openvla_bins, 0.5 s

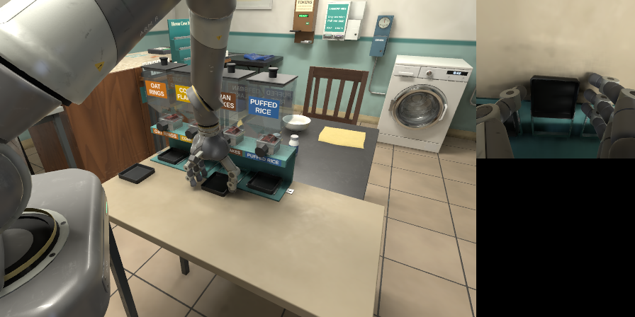R -75 71 854, 4 84 55, -88 -23 41, 102, tips 0 -64 176, 30 64 178, 0 62 178, -30 62 179. Base. Camera 512, 0 -88 -48

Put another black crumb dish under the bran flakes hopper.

116 128 102 126 211 183 174 128 128 128 128 128 128 128 128 128 128 128 128 128 128 128
